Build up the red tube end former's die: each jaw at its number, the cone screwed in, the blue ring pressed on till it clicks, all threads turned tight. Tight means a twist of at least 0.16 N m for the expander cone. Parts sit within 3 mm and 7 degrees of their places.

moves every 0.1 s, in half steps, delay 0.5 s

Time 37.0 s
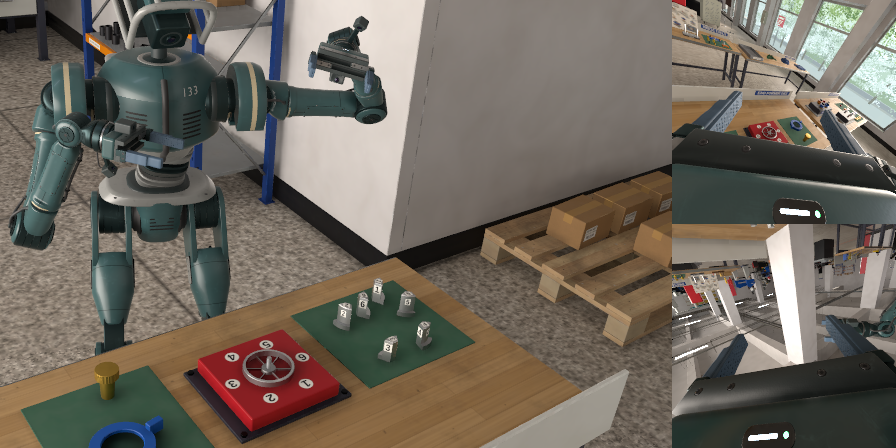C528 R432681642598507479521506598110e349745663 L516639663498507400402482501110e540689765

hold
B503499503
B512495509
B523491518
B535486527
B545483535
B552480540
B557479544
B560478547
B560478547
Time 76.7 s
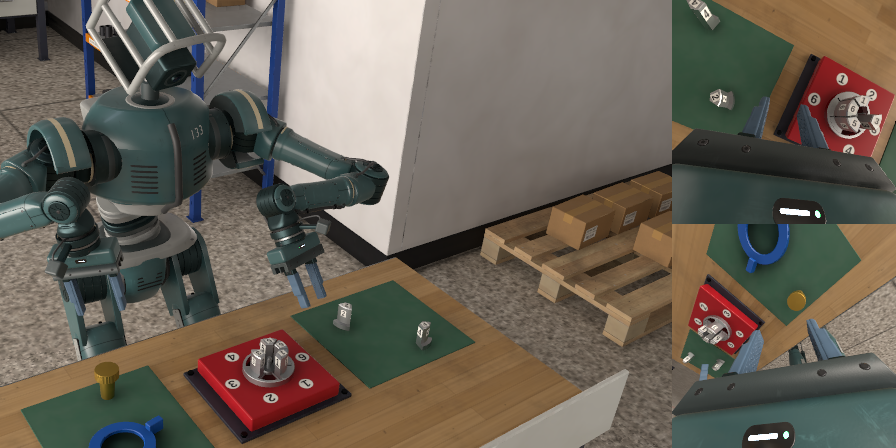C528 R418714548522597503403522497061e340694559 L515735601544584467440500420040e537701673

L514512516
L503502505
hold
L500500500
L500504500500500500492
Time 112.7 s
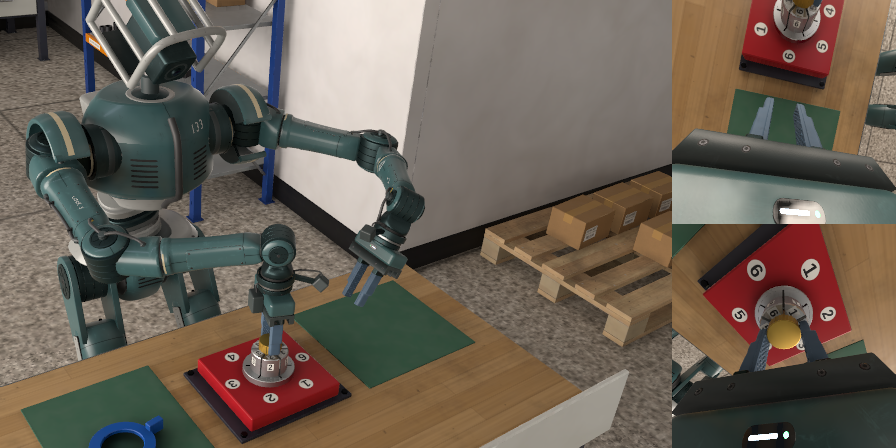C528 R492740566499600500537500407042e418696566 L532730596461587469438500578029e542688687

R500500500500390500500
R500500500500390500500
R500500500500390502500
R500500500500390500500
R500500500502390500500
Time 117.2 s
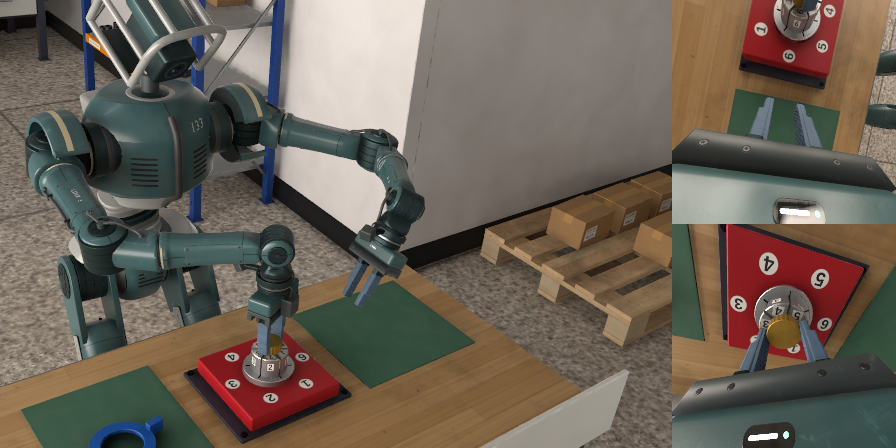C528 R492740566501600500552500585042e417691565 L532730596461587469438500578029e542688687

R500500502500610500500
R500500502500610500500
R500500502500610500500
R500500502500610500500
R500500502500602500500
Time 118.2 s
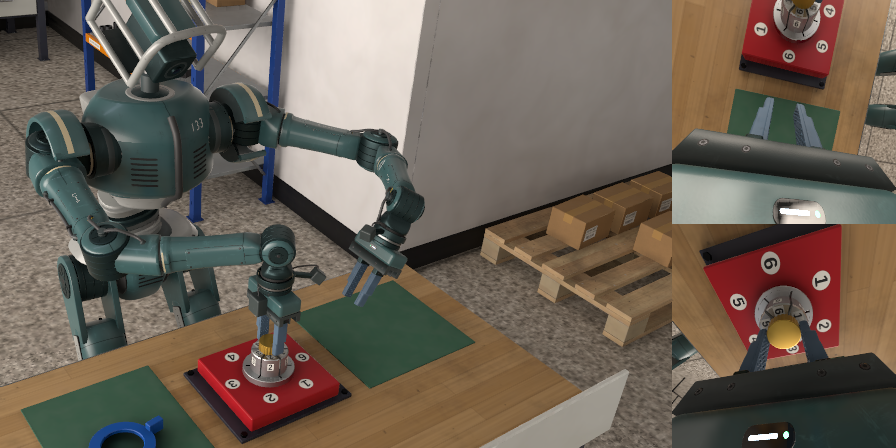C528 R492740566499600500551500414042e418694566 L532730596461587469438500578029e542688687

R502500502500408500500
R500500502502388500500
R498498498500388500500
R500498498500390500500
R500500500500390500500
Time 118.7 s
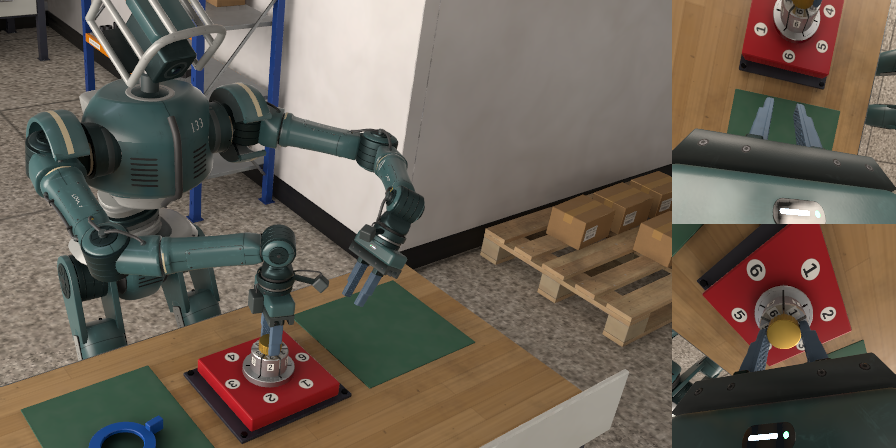C528 R492740566499600500537500407042e418695566 L532730596461587469438500578029e542688687

R500502500500390500500
R500500500500390500500
R500498500502390500500e500502500
R500500500500390500500
R500502500500390500500
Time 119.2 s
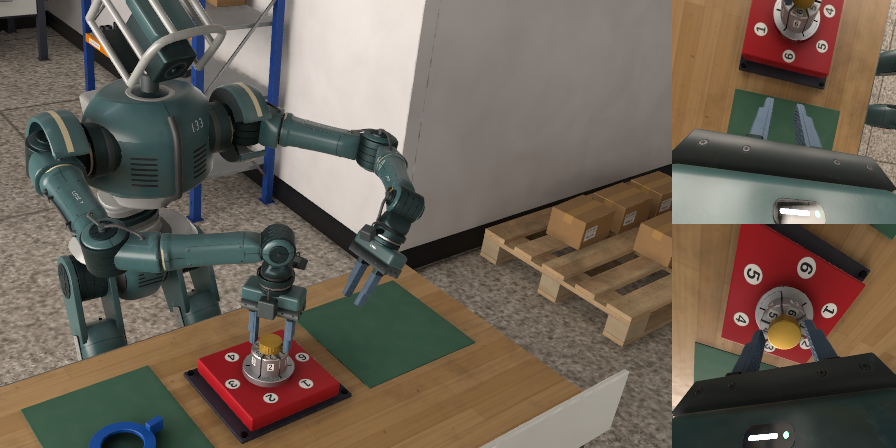C528 R492740566500600499599500483055e417692565 L532730596461587469438500578029e542688687

R500498498500390500500
R500500500500390500500
R500500500500390500500
R500500500500390500500
R500500500500392500500
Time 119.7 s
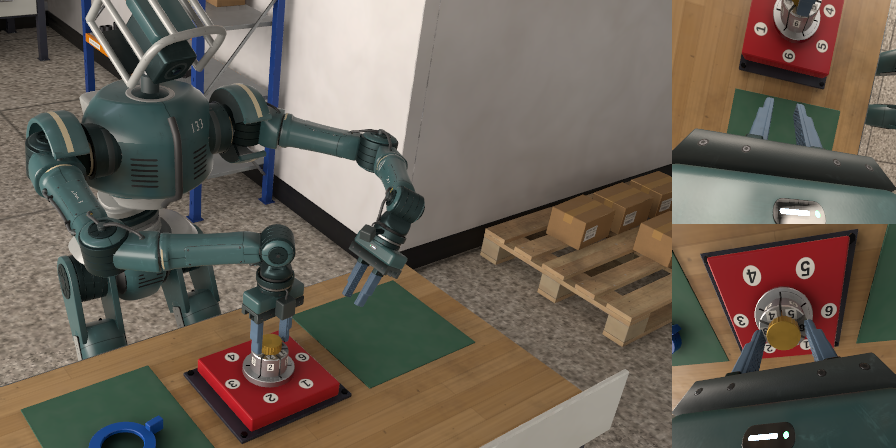C528 R492740566500600500565500576055e417692565 L532730596461587469438500578029e542688687

R500500500500392502500
R500500500500390502500
R500500500502390500500
R500500500502390500500
R500500500500390500500
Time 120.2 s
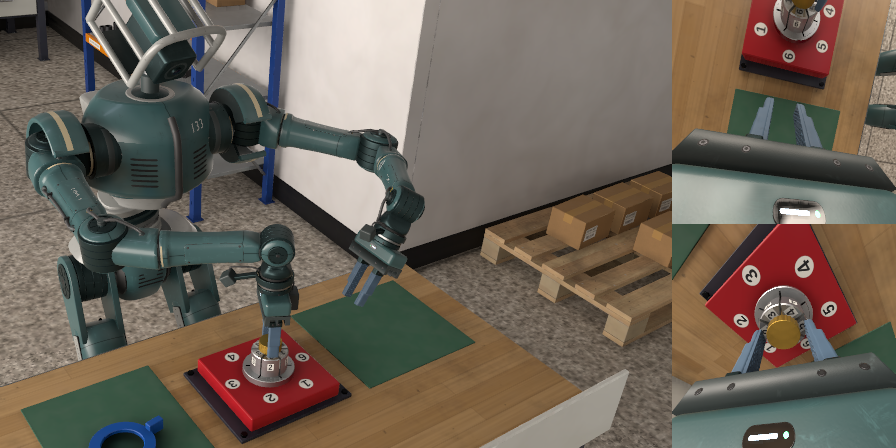C528 R492740566500600500469500595055e417690564 L532730596461587469438500578029e542688687

R500500500500390500500
R500500500500390500500
R500500500500390500500
R500500500500390500500
R500500500500390500492
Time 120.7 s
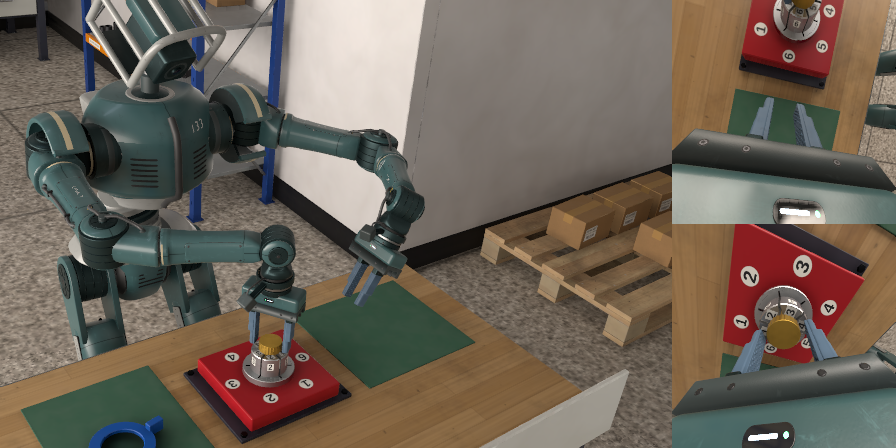C528 R492740566500600500403500523055e417688564 L532730596461587469438500578029e542688687

R500500500500390502500
R500500500500404502484
R500500500500482500500
R500500500500564500500
R500500500500604500500
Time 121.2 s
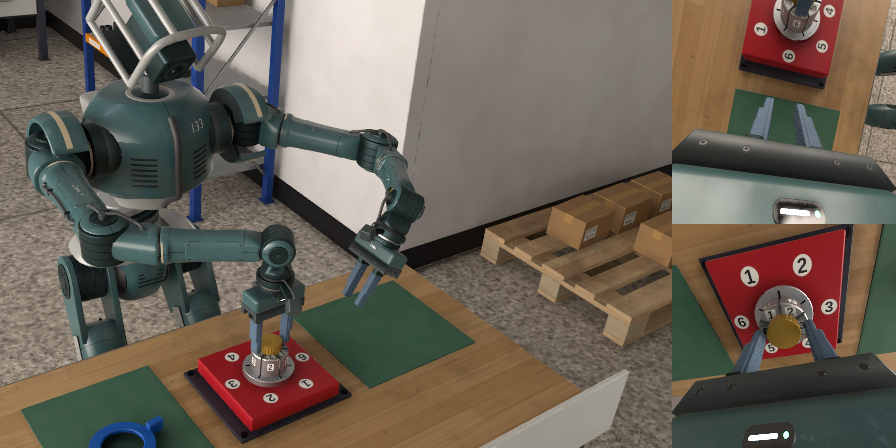C528 R492740566500600500430500429055e417687564 L532730596461587469438500578029e542688687

R500500500500612498500
R500500500500612498490
R500500500500612498500
R500500500500612498500e498514500
R500500500500612498500
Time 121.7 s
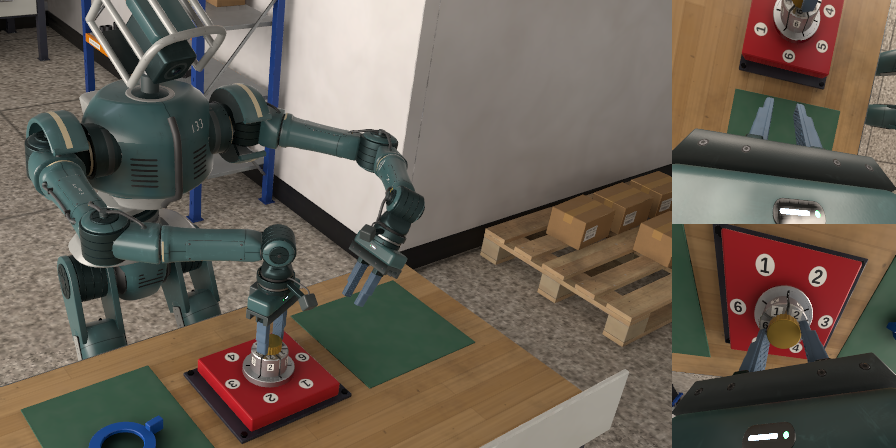C528 R492740566499600500443499418043e417686564 L532730596461587469438500578029e542688687

R500500500498612500500 L500500500
R500500500498612500500
R500500500498612498500
R498500500498612498500
R498500500498612500500
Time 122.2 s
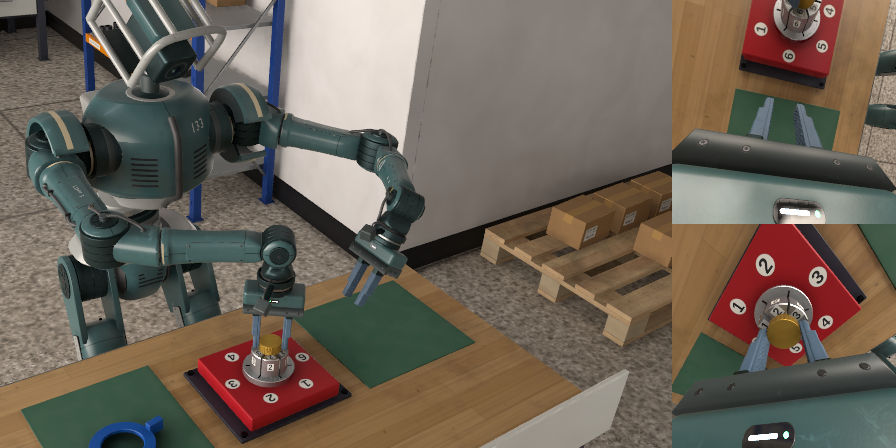C528 R492740566499600500400499509042e417688565 L532730596461587469438500578029e542688687

R498500500498612500500
R498500502498612500500
R498500502498612500500
R498500502498612500500
R500500502498614500500
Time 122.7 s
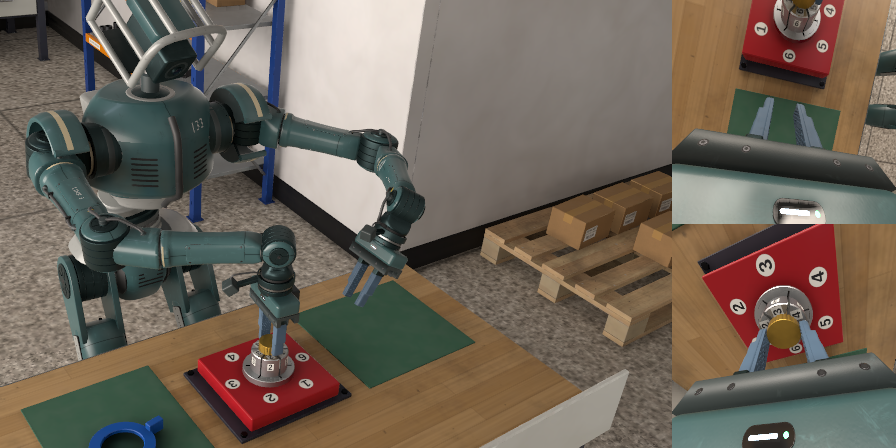C528 R492740566500600501458499591042e417689565 L532730596461587469438500578029e542688687

R502502500500618500500
R502502498500610500500
R500502500500572500500
R500502500500530500500
hold
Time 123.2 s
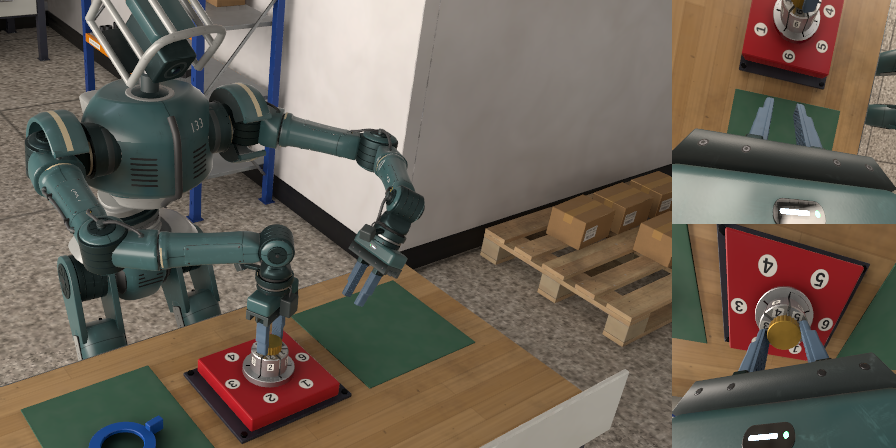C528 R492740566501600500555500584043e417691565 L532730596461587469438500578029e542688687

hold
R500500498500504500510
R500500498500504500508
R500496500
R502488500
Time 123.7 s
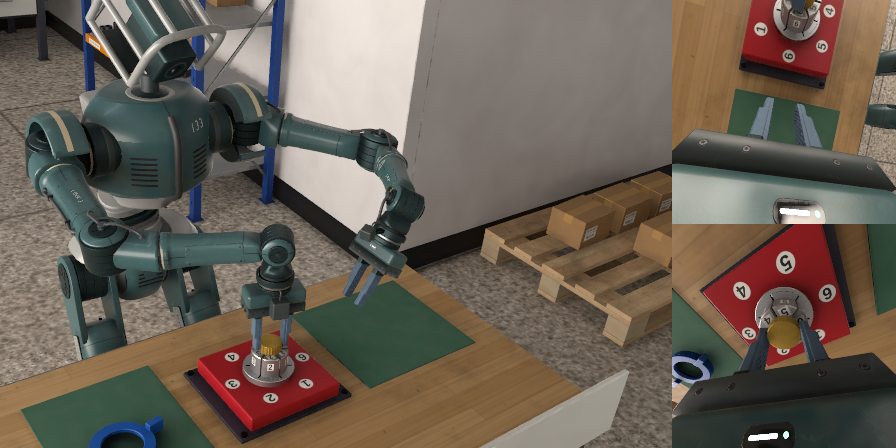C528 R492740566500600499593500537042e417692565 L532730596461587469438500578029e542688687

R502476500500500500500
R498466500502494498500
R491460492503482496500
R482462483505470497500
R470478473505464495500
R461496465505462495500
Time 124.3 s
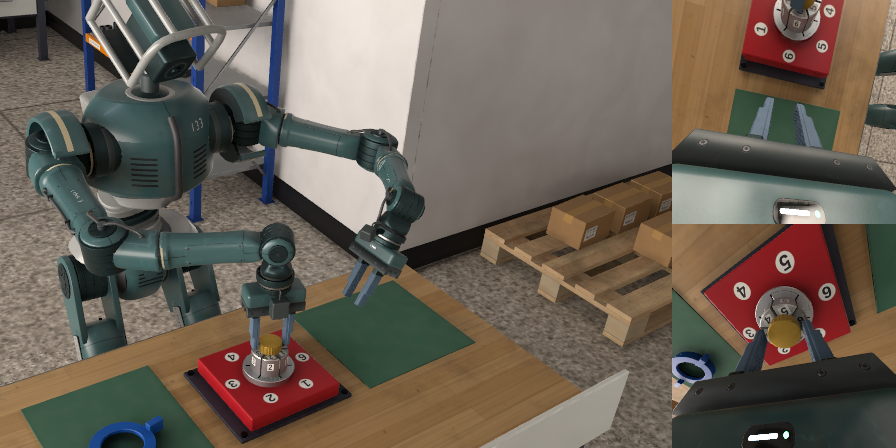C528 R492739566500600499594500535050e417691565 L532730596461587469438500578029e542688687

R456506460505462495500
R456508460505462493500
R456508459503464492500
R454508458503464492500
R454510458503462492500
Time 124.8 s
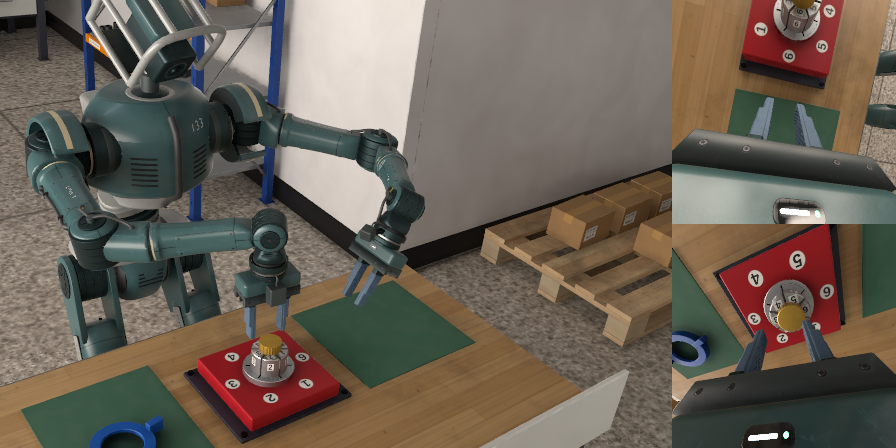C528 R488730563503600503585496553050e413687562 L532730597461587469438500578029e542688687

R454510458504462490500
R456510459502464490500
R456510459501464492493
R454508458501462492500
R454508458502462490500
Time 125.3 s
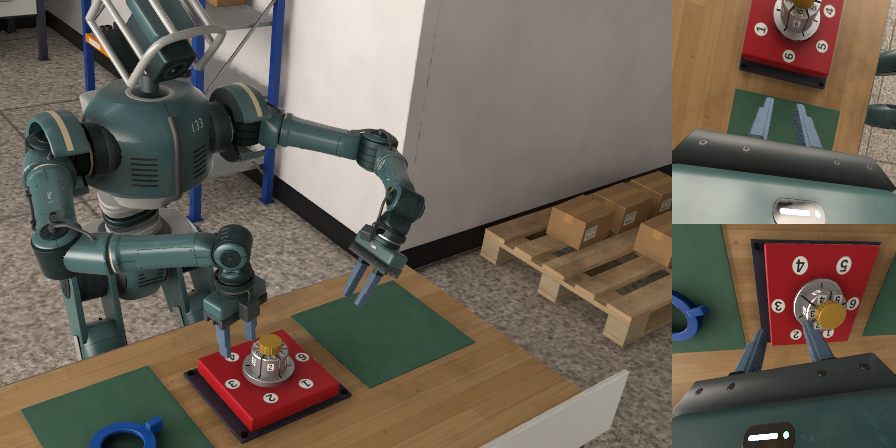C528 R476732551508599508561489578050e399690556 L532730596461587469438500578029e542688687

R454508458500464488500
R456510459500464488500
R456510459500464490500
R456508459500462490500
R454508458500462488500
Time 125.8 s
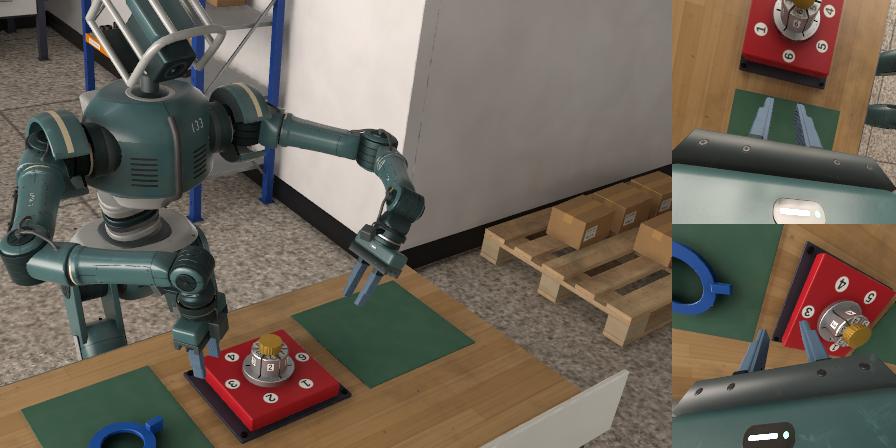C528 R464734540512598514529483594043e386692553 L532730596461587469438500578029e542688687

R454510458498464488500
R454512458498464488500
R456516459498464486500
R456518459498464486500
R456520459496464485500
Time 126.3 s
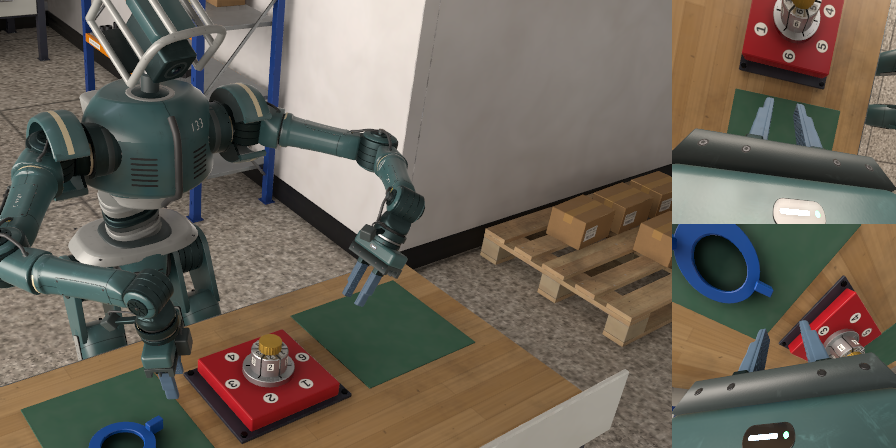C528 R452737528517597519494482598043e377693552 L532730596461587469438500578029e542688687

R454524456496466485500
R454526456496466485500
R456530459496464485500
R458530461494466485500
R467526468496472489500
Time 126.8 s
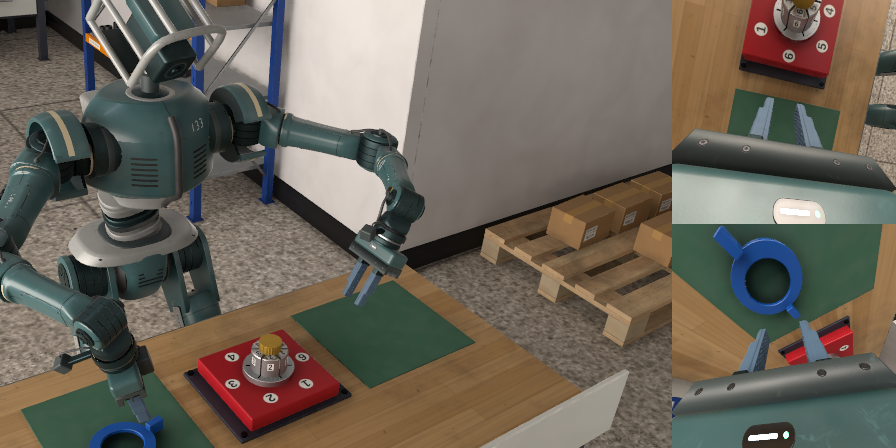C528 R440741517522594525459486590043e371695552 L532730596461587469438500578029e542688687

R475518478497480493500
R490510488499490496500
hold
R500500500
hold
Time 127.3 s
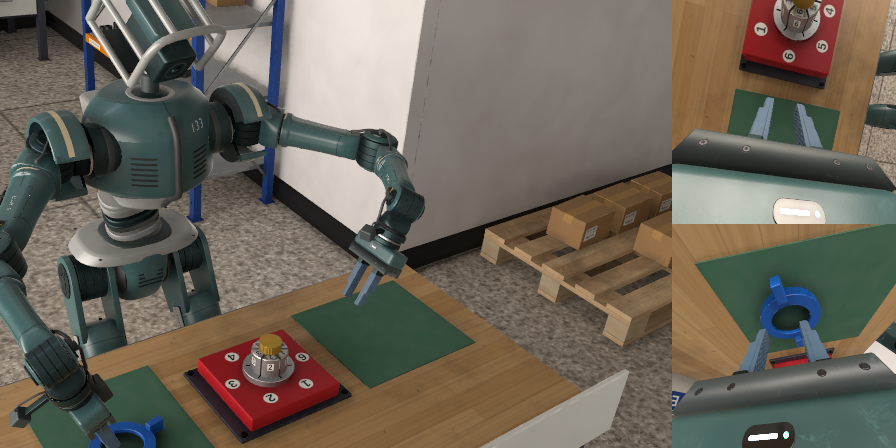C528 R428748505527592530431496573043e373696552 L532730596461587469438500578029e542688687

hold
hold
hold
hold
R500502498
